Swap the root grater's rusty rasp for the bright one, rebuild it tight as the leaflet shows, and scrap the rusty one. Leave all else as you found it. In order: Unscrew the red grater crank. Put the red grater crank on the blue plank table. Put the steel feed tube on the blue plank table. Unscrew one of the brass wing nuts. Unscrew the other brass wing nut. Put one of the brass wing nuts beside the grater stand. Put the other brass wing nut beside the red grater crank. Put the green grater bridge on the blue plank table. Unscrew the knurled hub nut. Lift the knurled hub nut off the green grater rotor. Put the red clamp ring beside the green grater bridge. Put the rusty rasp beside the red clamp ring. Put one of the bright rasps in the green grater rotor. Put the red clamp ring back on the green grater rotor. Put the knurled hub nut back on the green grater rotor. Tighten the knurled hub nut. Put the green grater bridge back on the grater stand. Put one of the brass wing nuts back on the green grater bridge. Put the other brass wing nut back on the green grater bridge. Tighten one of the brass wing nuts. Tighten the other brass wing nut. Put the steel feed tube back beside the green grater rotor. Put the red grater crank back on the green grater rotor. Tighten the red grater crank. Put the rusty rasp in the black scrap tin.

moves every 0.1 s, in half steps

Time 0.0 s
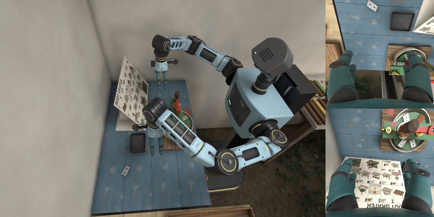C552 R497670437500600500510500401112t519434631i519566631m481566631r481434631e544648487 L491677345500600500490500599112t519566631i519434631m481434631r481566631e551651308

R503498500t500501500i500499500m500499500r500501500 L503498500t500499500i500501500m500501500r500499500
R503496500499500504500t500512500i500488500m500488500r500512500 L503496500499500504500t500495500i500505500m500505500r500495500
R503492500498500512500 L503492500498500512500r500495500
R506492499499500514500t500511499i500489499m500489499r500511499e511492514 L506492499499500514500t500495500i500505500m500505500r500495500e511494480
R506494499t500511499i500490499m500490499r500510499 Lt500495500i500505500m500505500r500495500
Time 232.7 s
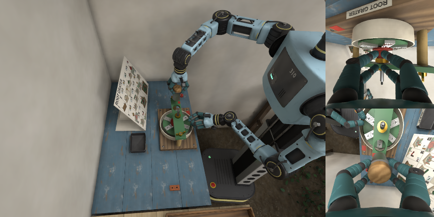C552 R520677421499600501401500485035t519475630i519526630m481527631r481474631e573608474 L543715395415547526471501404003t518510631i519490631m481491631r481510631e619672313

R509536451498520499500
R505548475500510500500
R503550490
R504536498
R503518500499500502500
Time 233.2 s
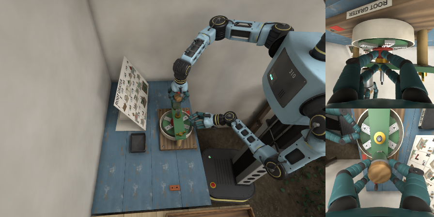C552 R521687415500600501400500495035t519475630i519526630m481527631r481474631e571612469 L543715395415547526471501404003t518510631i519490631m481491631r481510631e619672313

hold
hold
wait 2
R501498498
R500500500
R501504498
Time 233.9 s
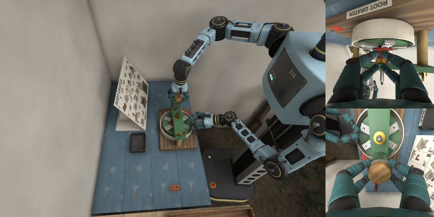C552 R521688415500600501400500494035t519475630i519526630m481527631r481474631e571613470 L543715395415547526471501404003t518510631i519490631m481491631r481510631e619672313

R501508498
R503510497
R501510498
R501512498
R503510500t499521493i501466485m501463483r501536483
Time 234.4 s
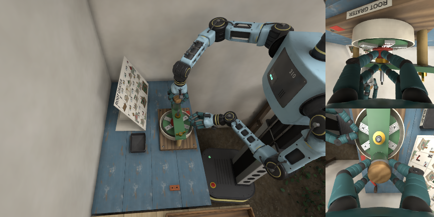C552 R521690415500600501400500494035t519475630i519526630m481527631r481474631e571614469 L543715395415547526471501404003t518510631i519490631m481491631r481510631e619672313

Ri501466484m501463482r501536483
Ri501466484m501463482r501536483
Ri501466485m501463483r501536483
Ri501466485m501463483r501536483
Ri501466485m501463483r501536483
R501508498i501466485m501463483r501536483
R503528497i501466485m501463483r501536483
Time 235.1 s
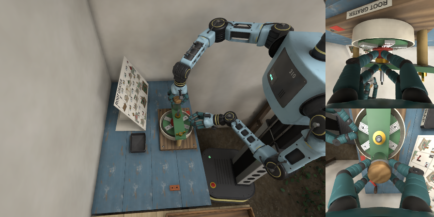C552 R521691415500600501400500494035t519475630i519526630m481527631r481474631e571615469 L543715395415547526471501404003t518510631i519490631m481491631r481510631e619672313

R503548497i501466485m501463483r501536483
R503558497i502466485m501463483r501536483
R503556500500500500500i502466485m502463483r502536483
R503544500i502466484m502463482r502536482
R503528500t499511497i501482494m501480493r501520493
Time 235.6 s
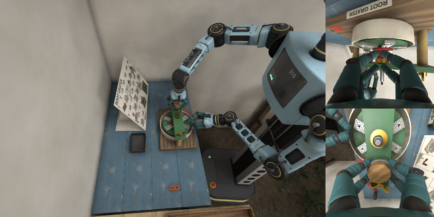C552 R521703415500600501400500494035t519475630i519526630m481527631r481474631e571620466 L543715395415547526471501404003t518510631i519490631m481491631r481510631e619672313

R503514500t500499500i500500501m500500501r500500501
Rt500498500i500502500m500502500r500498500
Rt500496500i500504500m500503500r500496500
Rt500490501i500510500m500509500r500490500
Rt499488501i500512500m500511500r500489500
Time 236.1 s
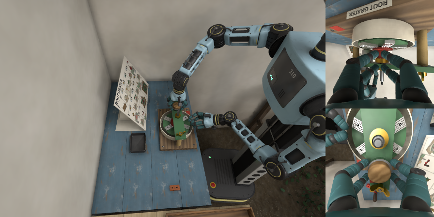C552 R521705415500600501400500494046t519469630i519531631m481532631r481468631e571621466 L543715395415547526471501404003t518510631i519490631m481491631r481510631e619672313

Rt499491501i500509500m500508500r500492500
Rt500497500i500504500m500503500r500497500
hold
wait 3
R501470498e496482502
R503442503500498500500e499468514
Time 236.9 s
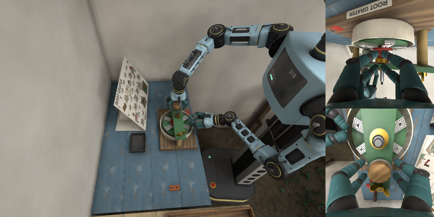C552 R521704415500600501400500494062t519461631i519539631m481539631r481461631e571621466 L543715395415547526471501404003t518510631i519490631m481491631r481510631e619672313

R507428523500494500500e509460533
R514440553500486500500t500505500i500495500m500494500r500506500e524464553
R522466590500478500500m500490500r500510500
R528494618498472499500t500505500i500495500m500495500r500505500
R531516636500466497500t500505500i500495500m500495500r500505500
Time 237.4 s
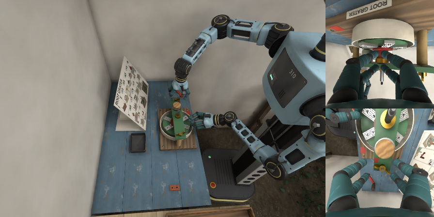C552 R524693428499600500401499483053t519466631i519535631m481533631r481468631e577614478 L543715395415547526471501404003t518510631i519490631m481491631r481510631e619672313

R533528643501464498500t500505500i500495500m500496500r500503500
R533532646501464498500i500495500 L501500498
R533534643500464500500t500506499i500490499m500489498r500511498e567496554
R532546635500468500500t500501500i500498500m500499500r500501500e557498541
R529558619500470500500
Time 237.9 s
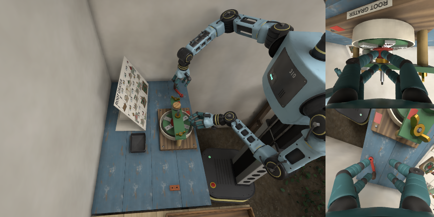C552 R530701459500600499410499457038t519473630i519527631m481525630r481475631e592614492 L543715396415547526471501404003t518510631i519490631m481491631r481510631e619672313

R524576594503476500500
R517590568503482500500
R510594539
R506588518
R505558504502498501500
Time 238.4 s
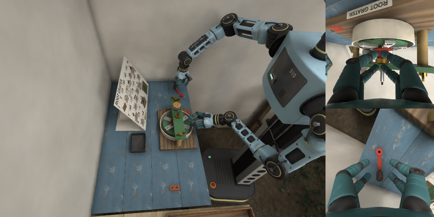C552 R534719474501600500415500447042t519471631i519529631m481528631r481471631e594620491 L543715396415547526471500404003t518510631i519490631m481491631r481510631e619672313

R503528500
hold
hold
hold
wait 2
R501498496
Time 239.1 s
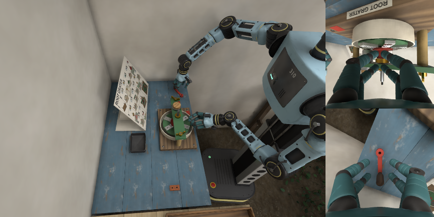C552 R534723475500600500416500446042t519471631i519529631m481528631r481471631e593622490 L543715395415547526471500404003t518510631i519490631m481491631r481510631e619672313

hold
hold
hold
R503522497
R503548497
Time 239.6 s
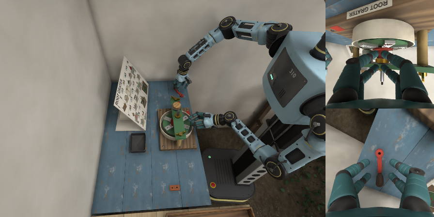C552 R534725474500600500416500446042t519471631i519529631m481528631r481471631e593622490 L543715395415547526471500404003t518510631i519490631m481491631r481510631e619672313

R503570497
R503572497499502502500
R503566497e481538466
R503554497
R503532497
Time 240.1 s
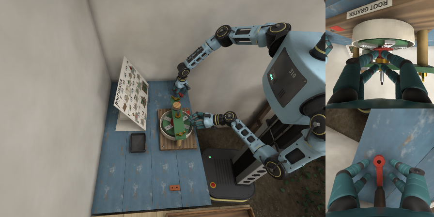C552 R534739474500600499415500447042t519471631i519529631m481529631r481471631e589631483 L543715395415547526471500404003t518510631i519490631m481491631r481510631e619672313

hold
hold
R501502498t500512500i500488500m500488500r500512500
hold
R501502498t500512500i500488500m500487500r500512500
